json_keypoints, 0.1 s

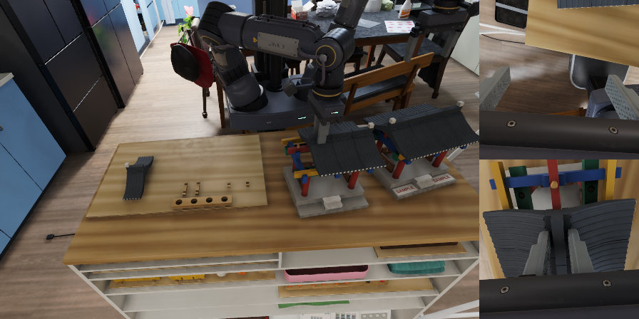R 538 -22 202, 0 0 -100, -100 1 0, 20. L 340 372 287, 0 0 -100, 0 -100 0, 110. Base. Camera 1066 -274 650, -73 5 -68, 14 99 -8
{"right": {"points": [537.8, -22.1, 322.3, 557.9, -22.6, 202.3, 517.8, -22.1, 202.3]}, "left": {"points": [340.0, 372.4, 406.7, 339.8, 307.2, 286.9, 339.8, 437.2, 286.6]}, "base": [0.0, 0.0, 0.000]}

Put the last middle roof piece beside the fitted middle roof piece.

{"right": {"points": [538.1, -22.6, 328.5, 561.1, -22.9, 208.5, 515.1, -22.4, 208.5]}, "left": {"points": [340.1, 372.3, 406.7, 339.9, 307.1, 286.8, 339.8, 437.1, 286.7]}}
